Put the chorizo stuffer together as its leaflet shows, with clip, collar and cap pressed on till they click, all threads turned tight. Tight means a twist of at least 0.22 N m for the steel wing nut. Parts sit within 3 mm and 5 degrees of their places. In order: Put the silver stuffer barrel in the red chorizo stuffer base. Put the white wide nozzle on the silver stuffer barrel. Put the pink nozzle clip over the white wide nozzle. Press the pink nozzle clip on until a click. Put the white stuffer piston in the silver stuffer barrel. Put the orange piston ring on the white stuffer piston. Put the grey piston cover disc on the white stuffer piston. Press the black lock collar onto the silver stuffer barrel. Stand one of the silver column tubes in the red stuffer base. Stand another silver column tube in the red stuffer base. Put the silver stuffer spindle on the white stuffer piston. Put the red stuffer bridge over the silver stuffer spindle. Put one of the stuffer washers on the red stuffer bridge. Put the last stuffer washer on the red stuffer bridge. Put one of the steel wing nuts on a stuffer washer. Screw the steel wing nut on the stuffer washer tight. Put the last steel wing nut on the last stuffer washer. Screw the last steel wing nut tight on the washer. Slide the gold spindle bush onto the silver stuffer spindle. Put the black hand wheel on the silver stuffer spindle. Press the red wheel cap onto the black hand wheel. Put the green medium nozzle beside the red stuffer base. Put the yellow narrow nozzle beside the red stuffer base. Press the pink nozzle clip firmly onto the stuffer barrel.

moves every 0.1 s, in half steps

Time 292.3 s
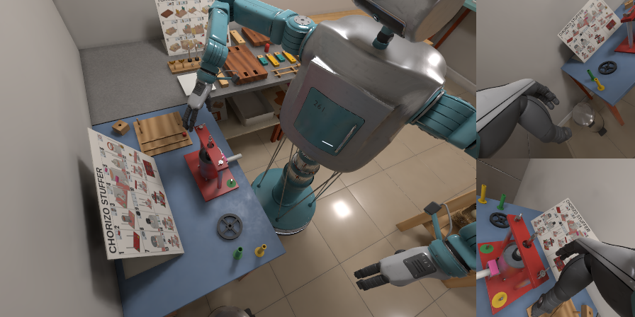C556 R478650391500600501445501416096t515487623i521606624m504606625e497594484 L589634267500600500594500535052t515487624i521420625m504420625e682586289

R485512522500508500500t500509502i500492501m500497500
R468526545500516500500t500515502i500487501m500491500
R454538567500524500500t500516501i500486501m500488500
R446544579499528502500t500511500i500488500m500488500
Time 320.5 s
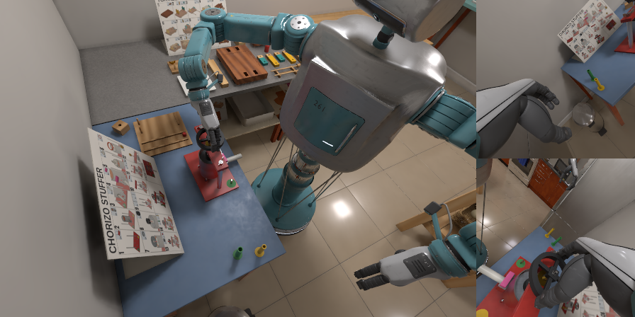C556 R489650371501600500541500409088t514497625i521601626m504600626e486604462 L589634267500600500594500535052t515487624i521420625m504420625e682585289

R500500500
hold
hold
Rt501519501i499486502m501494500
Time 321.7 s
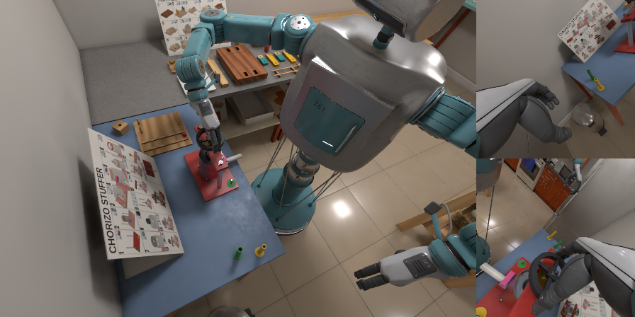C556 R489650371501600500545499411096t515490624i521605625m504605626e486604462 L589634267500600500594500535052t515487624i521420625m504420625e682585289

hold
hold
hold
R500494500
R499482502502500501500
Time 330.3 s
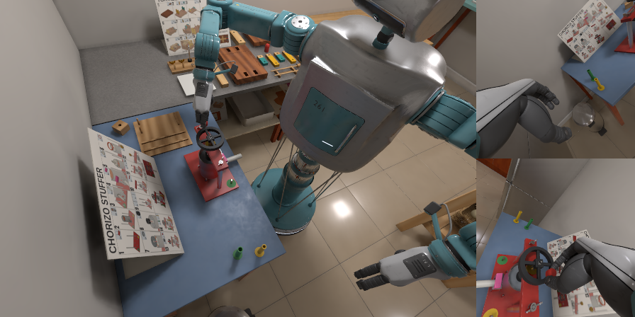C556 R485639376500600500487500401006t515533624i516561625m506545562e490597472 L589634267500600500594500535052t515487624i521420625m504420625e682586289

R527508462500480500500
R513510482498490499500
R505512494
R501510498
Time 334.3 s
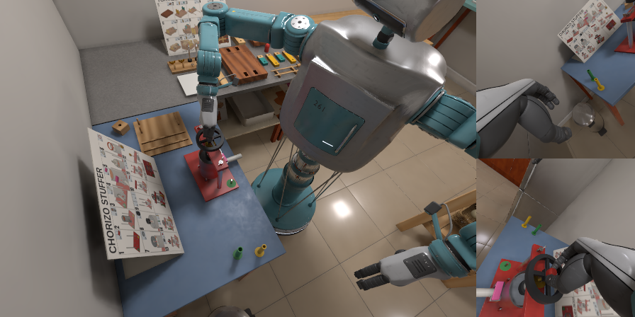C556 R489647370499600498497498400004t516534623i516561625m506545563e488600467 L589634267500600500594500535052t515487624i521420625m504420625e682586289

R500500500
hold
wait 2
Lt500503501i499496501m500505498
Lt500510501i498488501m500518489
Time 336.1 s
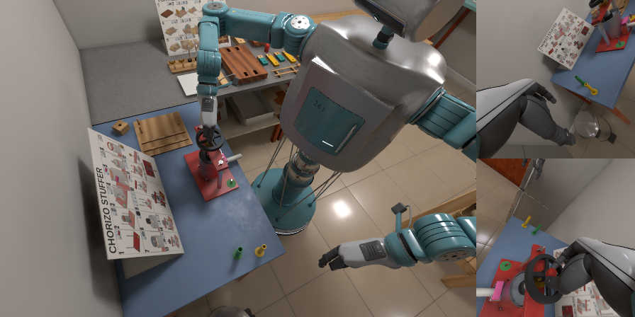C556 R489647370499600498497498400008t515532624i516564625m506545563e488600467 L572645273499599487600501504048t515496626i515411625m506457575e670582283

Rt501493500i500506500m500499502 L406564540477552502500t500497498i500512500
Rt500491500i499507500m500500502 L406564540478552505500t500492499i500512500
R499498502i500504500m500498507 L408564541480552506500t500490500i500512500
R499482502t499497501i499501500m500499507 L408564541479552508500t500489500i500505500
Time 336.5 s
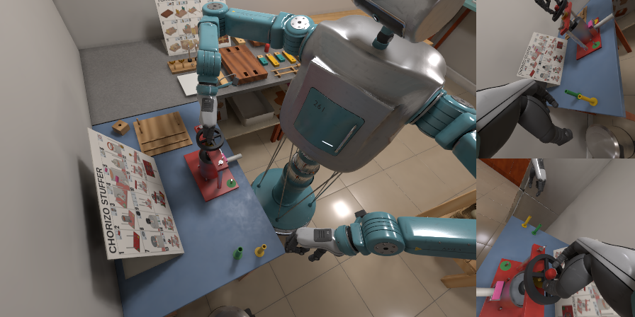C556 R489646370499600498497498400018t515523624i516570625m506543568e488600467 L553659281489596474594502467032t515488624i515426625m506457575e648583278

R496464505500502500500m500499507 L409564539480554510500t500489500i500505500
R476456520503514499500m500500502 L409564539481554513500t500495500i500501500e405542505
R455458536503526499500m500500502 L411564536481552513500t501495499i501511498m500500498e409554511
R441466547501534498500m500501502 L418560535483548514500t500499500i500501500m500500499
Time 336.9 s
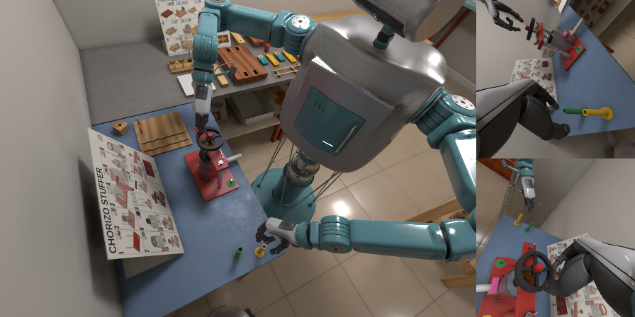C556 R482638375499600499485499401019t515523625i515570625m506543573e489597470 L533672290471590469575501434020t515480624i516432625m506457574e628591279

R437474550501534498500 L429552529484540510500t500498500i500502500
R448482542503528499500 L449540514490526508500t501487498i501510498m500500498
R462488529503520499500 L471530502496514505500t500499500i500498500m500500501
R483494514502512501500 L486520496t499501501i499495501
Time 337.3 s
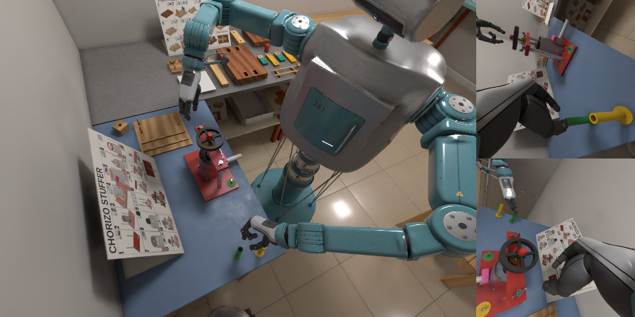C556 R473634383501600500467500406019t515523625i515570625m506544574e492595476 L523680292461587469563500422014t516474624i516434625m506457573e619604282

R494498504 L494512495t499505501
R500500500500500500500 L497506497
hold
hold
hold
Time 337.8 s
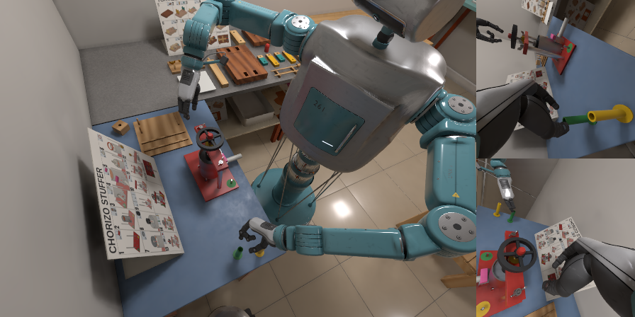C556 R472634383500600500466500406019t515523625i515570625m506544574e492595477 L523681292461587469563500422020t515477624i515429626m506457574e619607282

L490520493
L483538485497500501500
L483542485
L485530489
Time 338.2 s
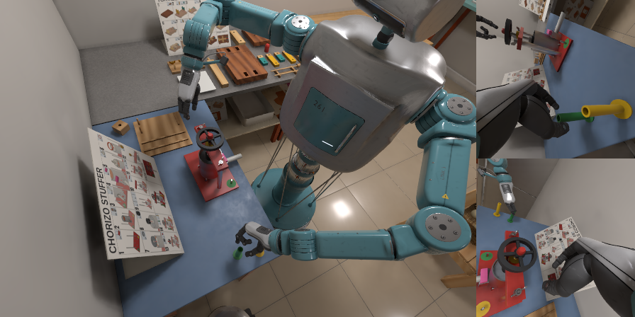C556 R472634383500600500466501406019t515523625i515570625m506544574e492595477 L520687290461586468563500422020t515477624i515429626m506457574e616613285

L490520493
L495512496
L499506497
hold
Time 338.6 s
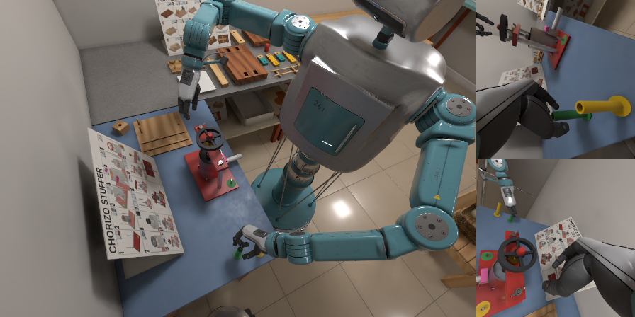C556 R472634383500600500466500406019t515523625i515570625m506544574e492595477 L519690289461586468563500422020t515477624i515429626m506457574e615616286

L498500499
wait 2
Lt500494500i500506500
Lt500488500i500512500
Lt500494499i500505499m500500499
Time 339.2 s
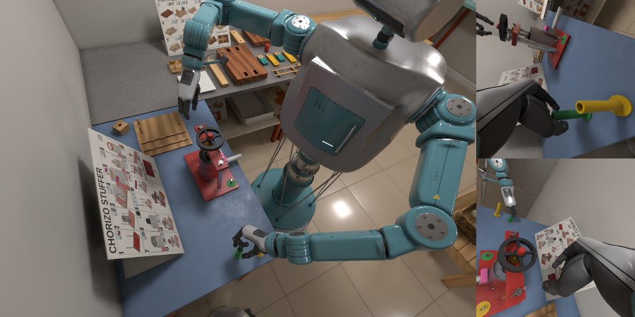C556 R472634383500600500466500406019t515523625i515570625m506544574e492595477 L519690288461586468563500422012t515472625i515435626m506457574e615616287

Lt500499500i500502500m499500500
Lt500497500i500503500
Lt500497500
Lt500496500
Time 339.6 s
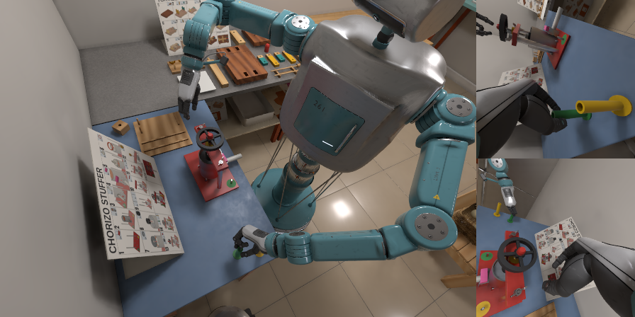C556 R472634383500600500466500406019t515523625i515570625m506544574e492595477 L519690288461586468563500422006t515469625i515438626m506457574e615616287

Lt500494498i501508497m501500499
Lt501488496i502514495m501500497
Lt501487496i502514495
L502488501t501486495m500500497
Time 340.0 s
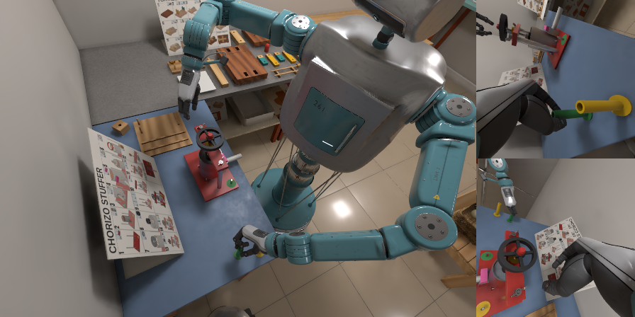C556 R472634383500600500466500406019t515523625i515570625m506544574e492595477 L519690288461586468563500422004t515468624i516441625m507457572e615616287

L501466503t502485495i503514495m500500497e503468488
L507454523500502500500m500500497e506448483
L520462562500504500500i503515494m500500497e501434483
L529474589500506500500t502485495i502516494m500500497e494432489
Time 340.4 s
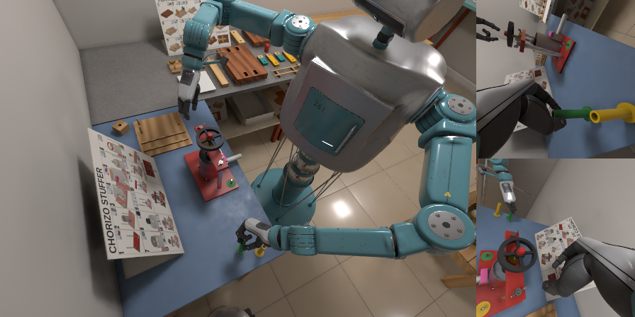C556 R472634383500600500466500406019t515523625i515570625m506544574e492595477 L520682294460586468562499421003t515467624i517441625m507456568e615606283

L532484597503508499500e501458494
L531490600503508499500t502484495m500500497e512506497
L521490607501508498500m500500497e513540501
R500500500 L508486612500508500500
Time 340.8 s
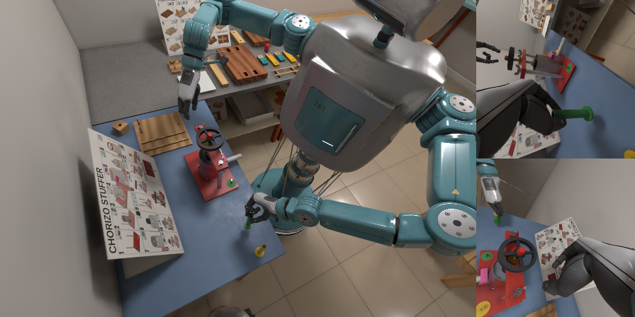C556 R472634383500600500466500406019t515523625i515570625m506544574e492595477 L526680312459586471557500418003t515467624i517441625m507456565e617605283

L490484612500510500500m500499498
L475486612502510501500
L460488609502508501500
L452488603500508500500
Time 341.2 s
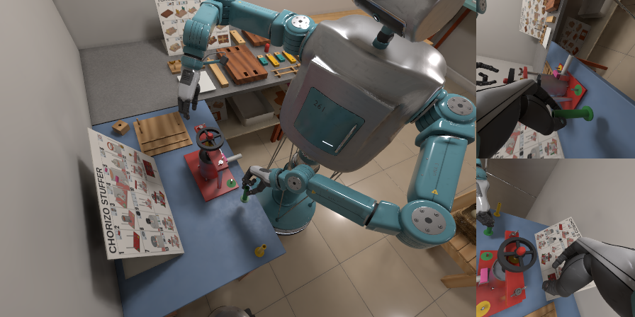C556 R472634383500600500466501406019t515523625i515570625m506544574e492595477 L522677339457586474551500414004t515467624i517441625m507455563e608613289

L453488593500508500500t503485495i502514495
L458490577500508500500
L471500553
L484506530
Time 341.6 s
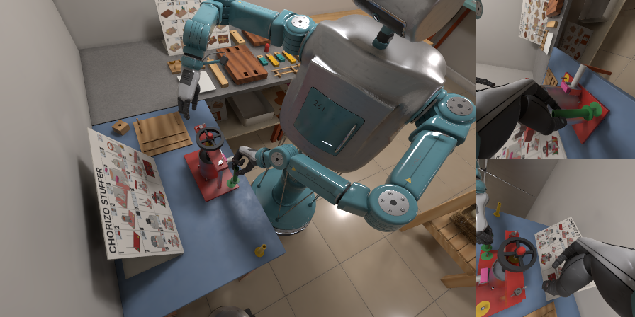C556 R472634383500600500466500406019t515523625i515570625m506544574e492595477 L513675355456587476547499412004t516467624i517441625m507455563e595614298

L494510513
L498510504
hold
hold
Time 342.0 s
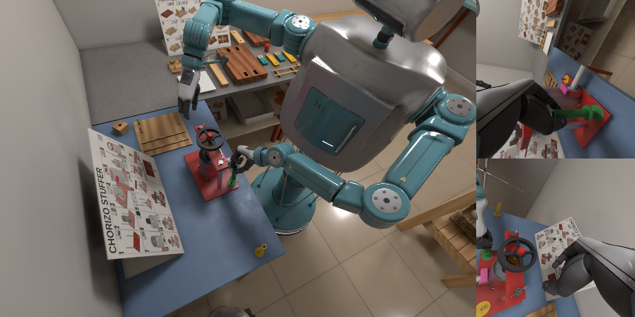C556 R472634383500600500466500406019t515523625i515570625m506544574e492595477 L512677357456587476547500412004t516467624i517441625m507455563e594616299

hold
L498502499
L494504499
L491506500
L496508500
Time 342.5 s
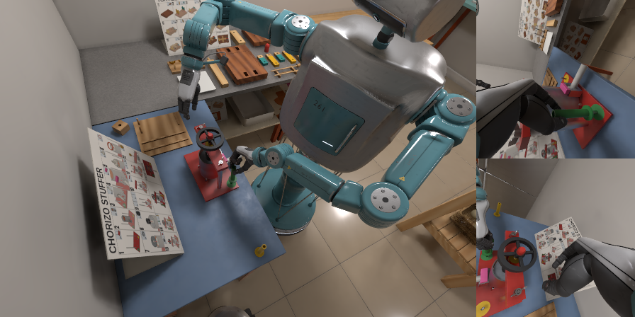C556 R472634383500600500466500406019t515523625i515570625m506544574e492595477 L511677357456586476547500412004t516467624i517441625m507455563e594616300

L497508501
L500506500
L500506500
L500506500
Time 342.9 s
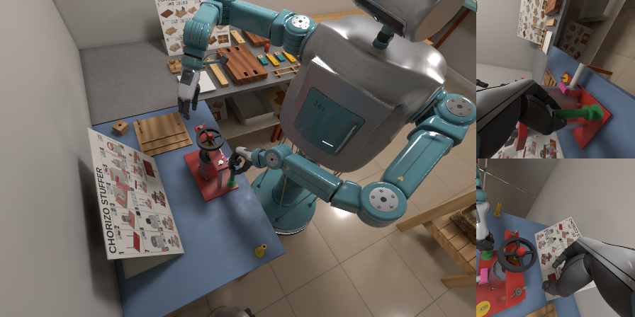C556 R472634383500600500466500406019t515523625i515570625m506544574e492595477 L511679357456587476547500412004t516467624i517441625m507455563e594617300

L500504500
L500504500
L500506500
L500508500
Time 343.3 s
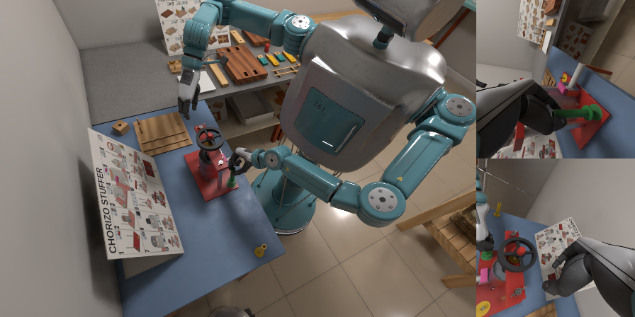C556 R472634383500600500466500406019t515523625i515570625m506544574e492595477 L511680357456587476547500412004t516467624i517441625m507455563e594618301

L500510500
L500510500
L500510500
L500510500
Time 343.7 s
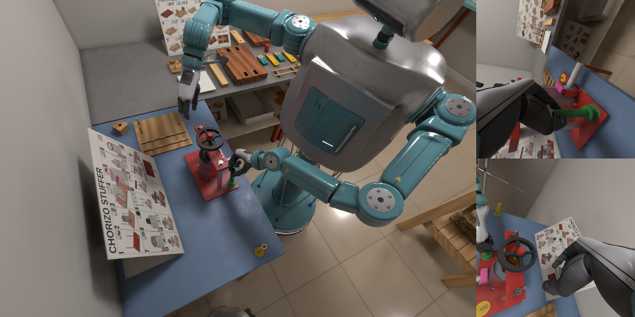C556 R472634383500600500466500406019t515523625i515570625m506544574e492595477 L511682357456586476547500412004t516467624i517441625m507455563e594619301

L502510501
L502510501
L500510500
L498510499
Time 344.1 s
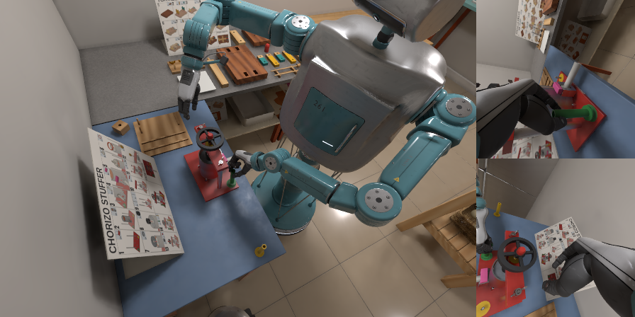C556 R472634383500600500466500406019t515523625i515570625m506544574e492595477 L511684357456587476547500412004t516467624i517441625m507455563e594620302

L500510500
L500510500
L500510500
hold
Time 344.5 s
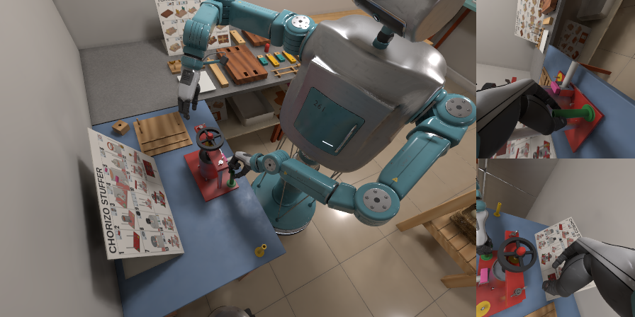C556 R472634383500600500466500406019t515523625i515570625m506544574e492595477 L511686357456586476547500412004t516467624i517441625m507455563e594622302

hold
Lt502486495
Lt501493498i500507498
Lt500501500i500499500
hold
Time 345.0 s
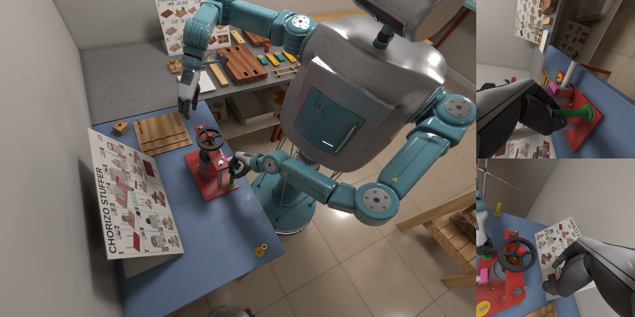C556 R472634383500600500466500406019t515523625i515570625m506544574e492595477 L511687357456586476547500412005t516468624i516440625m507455563e594622302

Lt500501500i500499500
Lt500502500i500498500
Lt500503500i500497500
Lt500508500i500492500m500501505
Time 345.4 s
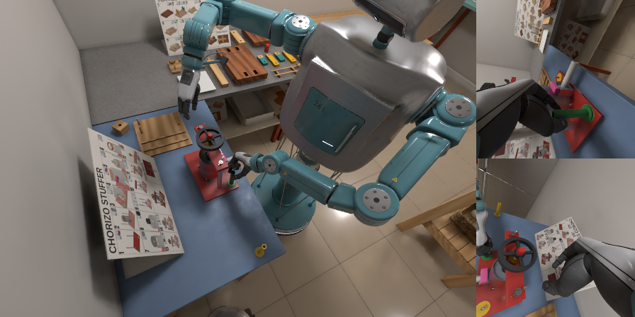C556 R472634383500600500466500406019t515523625i515570625m506544574e492595477 L511687357456586476547500412010t516471624i517436625m507455563e594622302

L500500500t500506500i499493500m500501506
Lm500500506
Li499498500m500500506
Lt499501500m499500505
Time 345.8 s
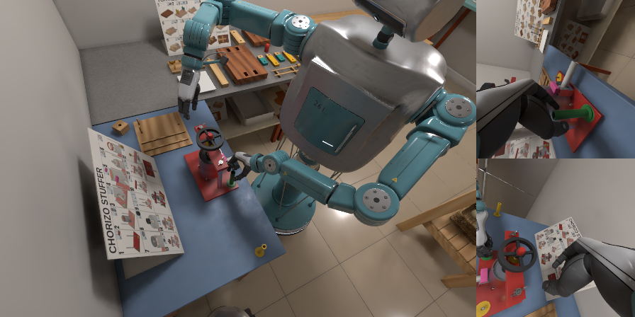C556 R472634383500600500466500406019t515523625i515570625m506544574e492595477 L511687357456586476547500412018t516476624i516430625m507456571e594622302

hold
Lm500500502
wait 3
R510500487500490504500 L500486500
R525500470500474509500 L501464498e497472488
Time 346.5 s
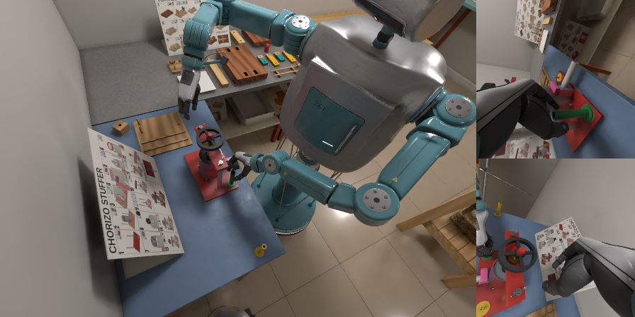C556 R473634383499600500468500405019t515523625i515570625m506544574e492595476 L511686357456586476547500412019t515477624i516430625m506457574e594621302

R543500450500456515500 L515446483503492499500
R554500435500444520500 L535440457506480496500
R562502427499436522500 L554444435508470493500
R563502426498434523500e475510435 L565450422509466491500
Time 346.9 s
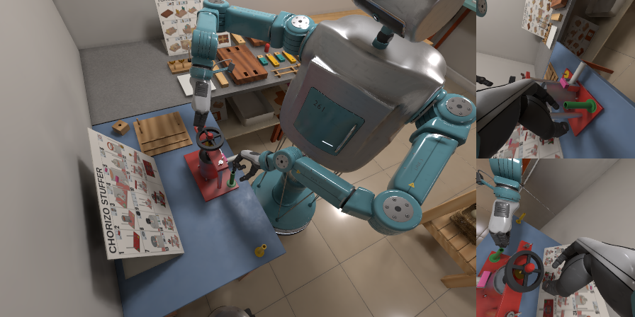C556 R481634372488599498500498400019t515523625i515570625m506544574e487598466 L516675351459588475555501417019t515477624i516430625m506456574e601616294

R562502427494434522500 L569456417511462490500
R561502429493434521500 L570458416511462490500
R561506429491434520500 L570460416511462490500
R562508427487436518500 L571460414511462490500e586468463
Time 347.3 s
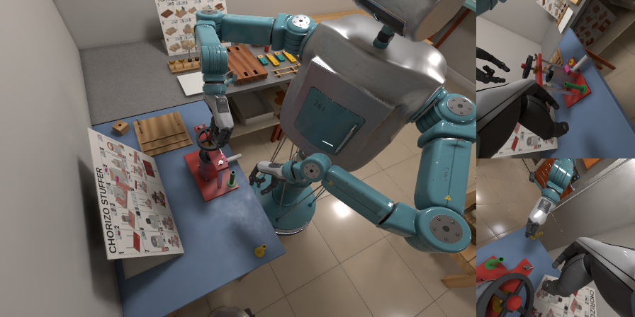C556 R496635354475595483552499415019t515523625i515570625m506544574e483600451 L533665331474593473577503437019t515477624i516430625m506456574e619612284

R564508424486438516500 L571460414511460490500e588464468
R567508418486440516500 L570460416512460492500e591464476
R568508415487448514500 L571460414512462492500
R571508414489458510500e509512405 L573460415514462493500
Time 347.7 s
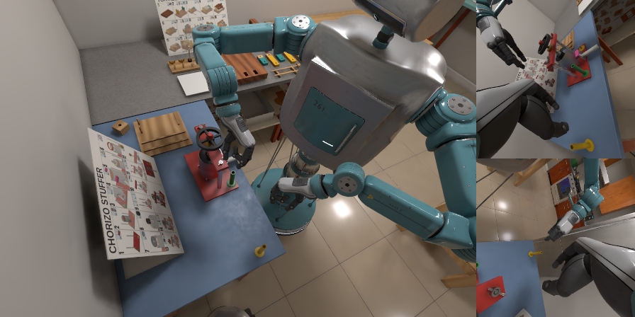C556 R510636337476590464583499444019t515523625i515570625m506544574e483605433 L548657314487596476592503461019t515477624i516430625m506456574e639605278

R570516416490468507500e516514408 L571458414513462495500
R567528417491474505500e523520412 L571460414513462495500
R561550425495482502500e528530420 L571458414512462497500
R553568432495490502500e531536433 L573460415514462498500
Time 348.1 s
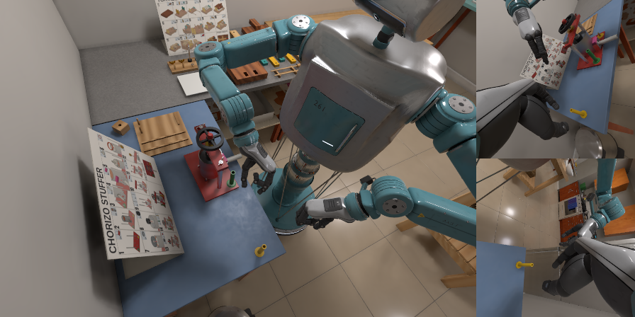C556 R524642319481587455592500462019t515523625i515570625m506544574e487609414 L564648296495598483599503488019t515477624i516430625m506456574e659598279

R546582440497496501500 L573460415514462498500
R542590447 L571458414514462498500
R541596450 L570460416513462500500
R539596450 L569462417513462500500
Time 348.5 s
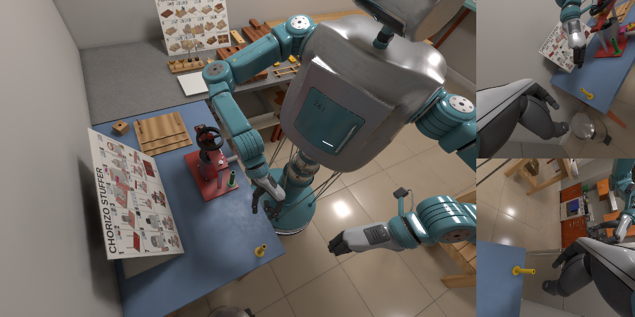C556 R534661307482587454593500464019t515523625i515570625m506544574e496618402 L579640278499600493599502516019t515477624i516430625m506456574e676594285

R535588452 L560468428512468499500
R530578459 L545476446509478500500
R519562469 L526484468504486500500
R507542479
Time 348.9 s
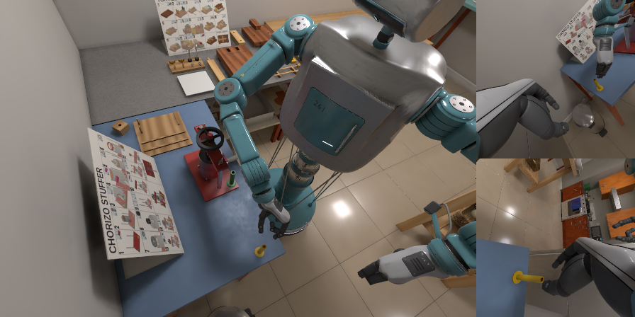C556 R540677298482587454593500464019t515523625i515570625m506544574e505626394 L589634267500600500594500534019t515477624i516430625m506456574e683593289

R501526489
R496514494 L500500500
R497508497
hold
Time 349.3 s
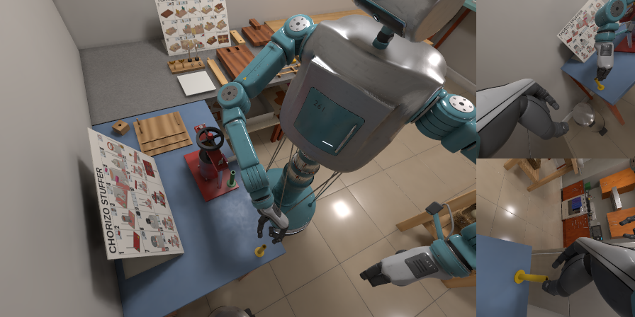C556 R540681296482587454593500463019t515523625i515570625m506544574e508628393 L589634267500600500594500534019t515477624i516430625m506456574e683592289

hold
R499504497
R496520489
R491536481
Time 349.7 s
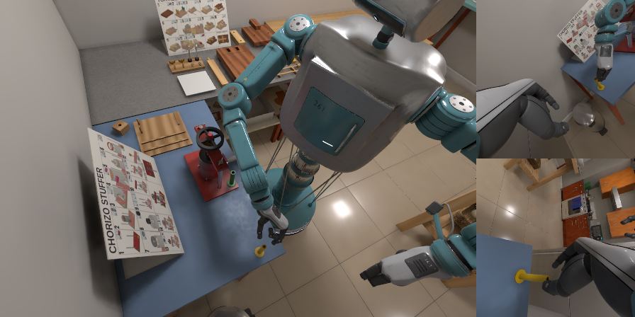C556 R540682295482587454593500463019t515523625i515570625m506544574e509628392 L589634267500600499594500534019t515477624i516430625m506456574e683592289

R492538479
R492530483
R496520489
R498512495
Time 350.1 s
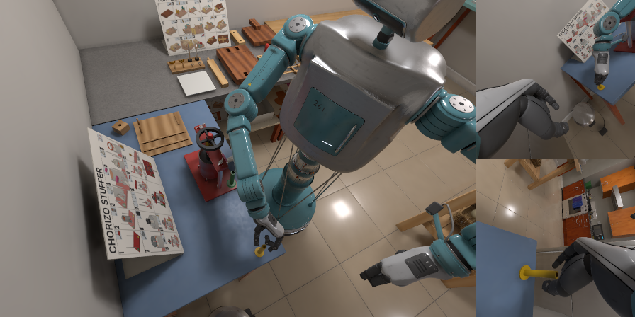C556 R538689292482587454593500463019t515523625i515570625m506544574e514631389 L589634267500600499594500534019t515477624i516430625m506456574e683593289

R499506497
hold
hold
hold
Rt500507500i500495500
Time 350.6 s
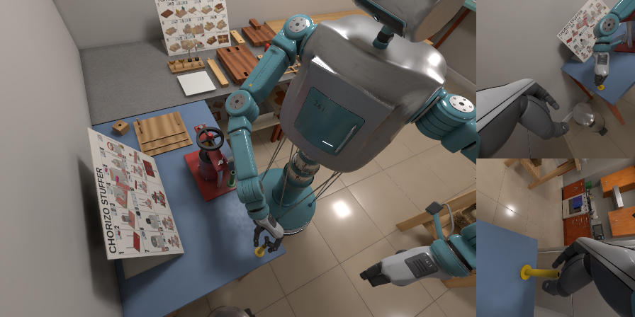C556 R538690291482587454593500463019t515523625i515570625m506544574e515631389 L589634267500600499594500534019t515477624i516430625m506456574e683592289

Rt500512500i500489500
Rt500507500i500493500
Rt501507498i501494498m500500499
Rt500502500i500498500m500499500
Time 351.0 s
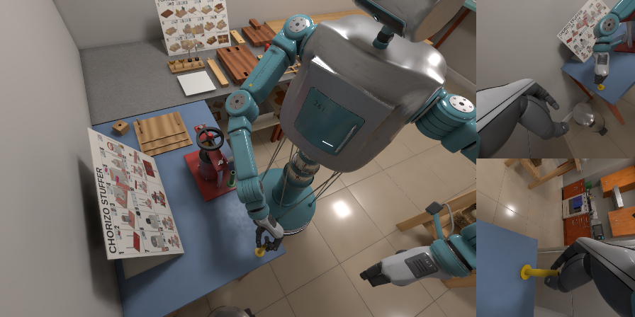C556 R538690291482587454593500463004t515533624i516561625m506544574e515631389 L589634267500600500594500534019t515477624i516430625m506456574e683593289

Rt500504499i500496499
Rt501510497i502489497m500500498
Rt502518494i503483494m500500497
R500488500t502518493i503482493m500500497
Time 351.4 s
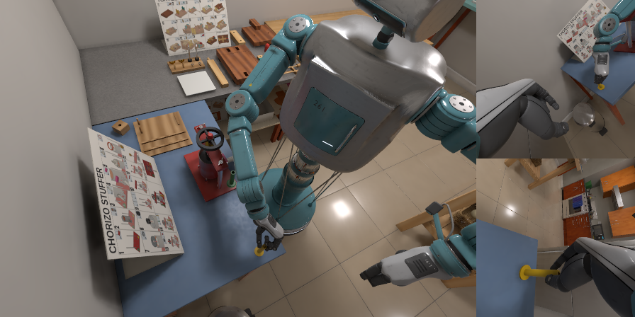C556 R538690291482587454593500463001t516535624i516559625m507543572e515631389 L589634267500600500594500534019t515477624i516430625m506456574e683592289

R500466500i503482493m500500497e482480501
R498436499m500500497e471466502
R498410499m500500497e466454502
R501398512m500500497e460452510
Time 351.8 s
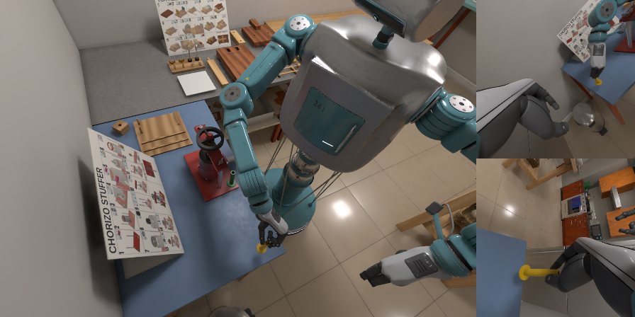C556 R538675291482587453593500463001t516536623i516559625m507544568e509625389 L589634267500600500594500534019t515477624i516430625m506456574e683593289

R504398530500498500500e451454524
R505422560t501516494m500500497e444468545
R507456589e442486568
R509486610501498498500m500500497e445498585
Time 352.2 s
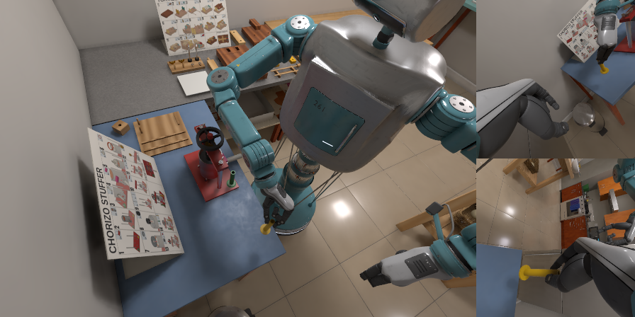C556 R539661306482586453593500464001t516536623i516559625m507544565e498618398 L589634267500600500594500534019t515477624i516430625m506456574e683592289

R510498617
R511502620500496500500
R509504619m500501499
R504502619
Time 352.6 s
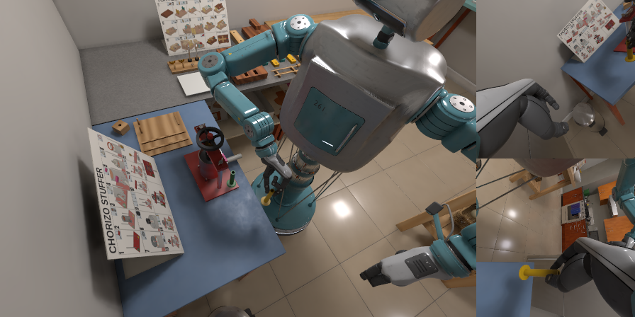C556 R541661330482586452594500465001t516536623i516559625m507544563e489619418 L589634267500600500594500534019t515477624i516430625m506456574e683592289

R496502617503498499500
R486502617
R472502613503496499500
R457502608
